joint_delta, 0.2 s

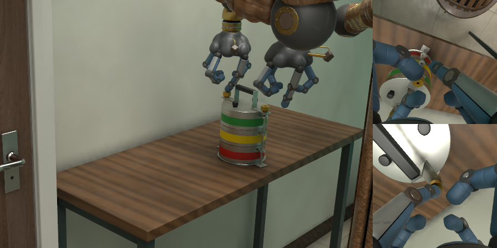R joints 56 74 -85 121 78 -102 66, 581 -236 208, 0 0 -100, 100 -6 0, 14, tips 0 1 177, 35 0 132, 0 34 132, -34 0 132. L joints -3 105 -104 122 96 -70 96, 340 -176 225, 0 0 -100, -89 45 0, 15, tips 0 0 179, 34 0 132, 0 -35 133, -35 0 132. Torso joints 417. Camera -506 1327 711, 59 -74 -32, -77 -63 4

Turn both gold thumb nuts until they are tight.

R499531491496523523505517t500482509i500501500m500501500r500500500 L499505491497502509550499t500500499i500501500m501500500r500500500 T499
